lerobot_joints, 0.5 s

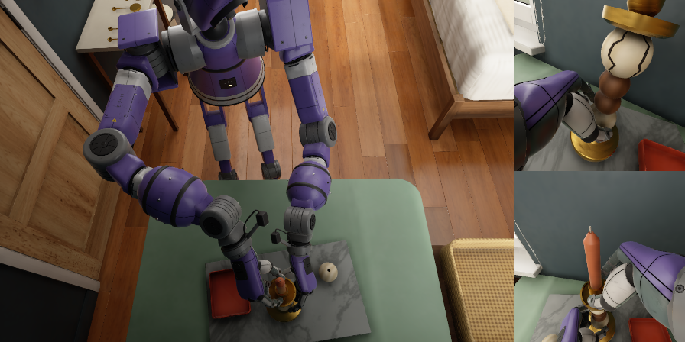R joints 118 22 -97 77 -122 48 -80, 689 17 1036, 17 54 -82, 95 -31 0, 19, tips 16 24 124, 15 71 126, 7 44 64, -10 41 57. L joints 62 11 -34 72 12 -45 78, 691 25 862, 34 -63 -70, -88 -47 -1, 29, tips 16 -17 125, 16 -77 125, 7 -45 63, -10 -43 56. Torso joints 437. Base. Camera 813 16 1828, -48 1 -88, 19 98 -9
{"right_j1.pos": 118.0, "right_j2.pos": 22.1, "right_j3.pos": -96.7, "right_j4.pos": 76.9, "right_j5.pos": -122.0, "right_j6.pos": 48.3, "right_j7.pos": -80.2, "right_grip.pos": 20, "right_thumb_x.pos": 15.7, "right_thumb_y.pos": 24.0, "right_thumb_z.pos": 124.4, "right_index_x.pos": 14.9, "right_index_y.pos": 71.3, "right_index_z.pos": 125.6, "right_middle_x.pos": 6.9, "right_middle_y.pos": 44.3, "right_middle_z.pos": 64.1, "right_ring_x.pos": -10.2, "right_ring_y.pos": 41.4, "right_ring_z.pos": 56.9, "left_j1.pos": 62.3, "left_j2.pos": 10.6, "left_j3.pos": -34.3, "left_j4.pos": 72.2, "left_j5.pos": 12.2, "left_j6.pos": -44.7, "left_j7.pos": 77.8, "left_grip.pos": 30, "left_thumb_x.pos": 15.6, "left_thumb_y.pos": -17.2, "left_thumb_z.pos": 124.5, "left_index_x.pos": 15.8, "left_index_y.pos": -77.3, "left_index_z.pos": 125.2, "left_middle_x.pos": 6.5, "left_middle_y.pos": -44.8, "left_middle_z.pos": 62.9, "left_ring_x.pos": -9.9, "left_ring_y.pos": -43.2, "left_ring_z.pos": 55.9, "t1.pos": 436.8, "forward.pos": 0.0, "left.pos": 0.0, "turn_left.pos": 0.0}

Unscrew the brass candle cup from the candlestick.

{"right_j1.pos": 118.0, "right_j2.pos": -0.2, "right_j3.pos": -97.4, "right_j4.pos": 61.4, "right_j5.pos": -133.1, "right_j6.pos": 89.2, "right_j7.pos": -34.5, "right_grip.pos": 12, "right_thumb_x.pos": 14.7, "right_thumb_y.pos": 28.6, "right_thumb_z.pos": 124.4, "right_index_x.pos": 14.8, "right_index_y.pos": 64.8, "right_index_z.pos": 125.7, "right_middle_x.pos": 5.9, "right_middle_y.pos": 43.9, "right_middle_z.pos": 74.0, "right_ring_x.pos": -10.1, "right_ring_y.pos": 40.0, "right_ring_z.pos": 65.7, "left_j1.pos": 62.3, "left_j2.pos": 10.3, "left_j3.pos": -34.5, "left_j4.pos": 71.4, "left_j5.pos": 12.0, "left_j6.pos": -44.5, "left_j7.pos": 77.8, "left_grip.pos": 15, "left_thumb_x.pos": 15.0, "left_thumb_y.pos": -44.4, "left_thumb_z.pos": 118.3, "left_index_x.pos": 17.5, "left_index_y.pos": -51.8, "left_index_z.pos": 119.5, "left_middle_x.pos": 6.5, "left_middle_y.pos": -44.9, "left_middle_z.pos": 62.9, "left_ring_x.pos": -9.9, "left_ring_y.pos": -43.3, "left_ring_z.pos": 55.9, "t1.pos": 436.5, "forward.pos": 0.0, "left.pos": 0.0, "turn_left.pos": 0.0}
